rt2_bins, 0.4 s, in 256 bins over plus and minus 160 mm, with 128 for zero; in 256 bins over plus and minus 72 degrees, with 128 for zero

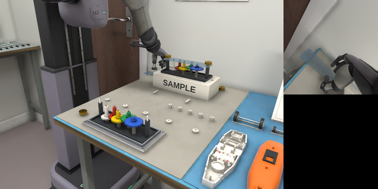R 291 193 34, 6 -3 -100, 14 99 -2, 18, tips 14 18 91, 14 61 92, 5 36 62, -8 34 55. Base. Camera 822 -649 342, -55 73 -40, 80 60 0

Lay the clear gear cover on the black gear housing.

0 133 125 126 130 132 138 196 128 128 128 128 128 128 128 128 128 128 128 128 128 128 128
